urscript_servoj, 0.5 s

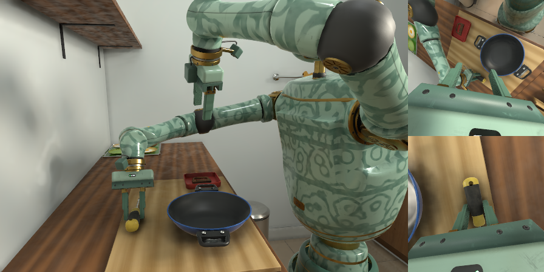R joints 94 7 -87 45 -102 82 -75, 660 -10 31, 2 41 -91, 100 -8 -1, 31. L joints 134 32 -92 96 -79 93 -134, 476 42 326, -2 -44 -90, -13 89 -43, 62. Torso joints 223. Base. Camera 621 699 384, -22 -96 -19, -97 22 -1
servoj([1.6414, 0.1214, -1.5182, 0.7882, -1.7841, 1.4306, -1.3069]) # right
rq_move(182) # right
servoj([2.3386, 0.5501, -1.5981, 1.6709, -1.3750, 1.6246, -2.3421]) # left
rq_move(111) # left
set_torso([0.223])
set_base([0.000, 0.000, 0.0000])

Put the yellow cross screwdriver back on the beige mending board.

servoj([1.6388, 0.1242, -1.5184, 0.7936, -1.7849, 1.4276, -1.3036]) # right
rq_move(110) # right
